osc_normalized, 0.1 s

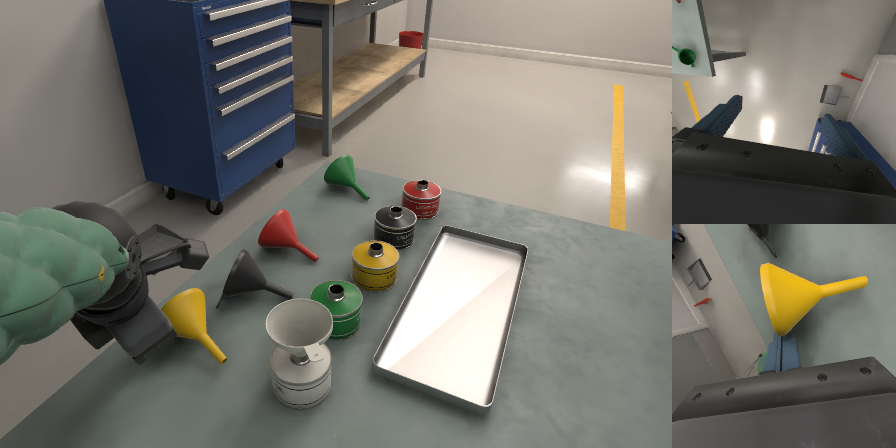R 477 -496 28, 30 29 -91, -11 -93 -34, 0. L 912 -29 459, 0 0 -100, 0 100 0, 110. Camera 270 -907 460, 69 46 -55, 56 -83 1

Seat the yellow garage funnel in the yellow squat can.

[0.038, -0.027, 0.056, 0.004, -0.030, -0.074, 1.00, 0.000, 0.001, 0.000, 0.000, 0.000, 0.000, -1.00]
